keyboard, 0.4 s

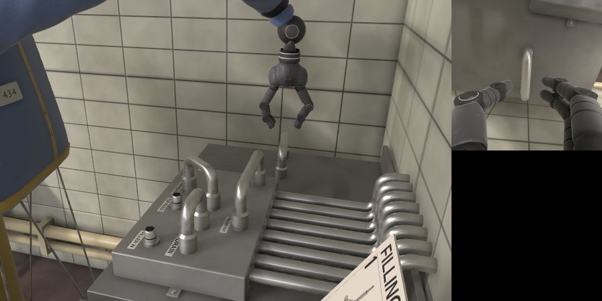R 178 396 1116, -1 100 0, -98 -1 20, 55, tips 0 -39 177, 15 38 178, -15 38 178. Camera 550, 0 40 91, 100 0 0

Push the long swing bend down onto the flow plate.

> f12 w3 q1 x1
